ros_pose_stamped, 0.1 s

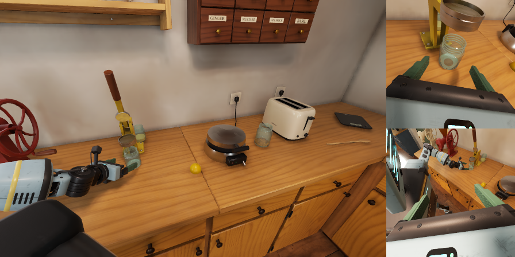R 312 -87 1482, -11 82 -56, 99 14 1, 110. L 433 546 975, 87 19 -45, 22 -98 0, 98. Camera 110 41 1454, 77 39 -50, 46 -89 0
right_pose: {position: {x: 0.3115, y: -0.0872, z: 1.4822}, orientation: {x: -0.576, y: -0.671, z: -0.311, w: 0.349}}
right_gripper: {position: 0.1100}
left_pose: {position: {x: 0.4329, y: 0.5463, z: 0.9752}, orientation: {x: -0.846, y: -0.091, z: -0.522, w: 0.058}}
left_gripper: {position: 0.0982}

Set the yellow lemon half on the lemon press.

right_pose: {position: {x: 0.3125, y: -0.0870, z: 1.4819}, orientation: {x: -0.577, y: -0.670, z: -0.310, w: 0.349}}
left_pose: {position: {x: 0.4262, y: 0.5440, z: 0.9771}, orientation: {x: -0.844, y: -0.091, z: -0.525, w: 0.059}}
